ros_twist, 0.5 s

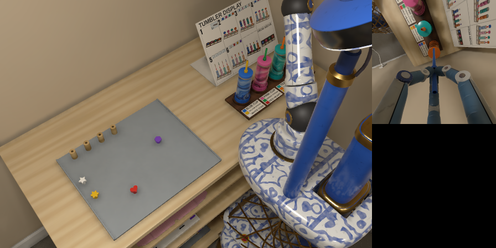R 411 -406 1231, 0 0 -100, 61 -79 1, 1, tips 0 -8 146, 8 5 145, -7 4 146. Base. Camera -294 767 2084, 48 -38 -79, -64 -77 -2

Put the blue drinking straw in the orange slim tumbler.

twist: {linear: {x: -0.017, y: -0.049, z: -0.008}, angular: {x: 0.00, y: 0.00, z: 0.00}}
gripper: {position: 0.021}
thumb: {thumb_x: 0.000, thumb_y: 0.000, thumb_z: 0.000}
index: {index_x: 0.000, index_y: 0.000, index_z: 0.000}
middle: {middle_x: 0.000, middle_y: 0.000, middle_z: 0.000}
cmd_vel: {linear: {x: 0.000, y: 0.000}, angular: {z: 0.000}}
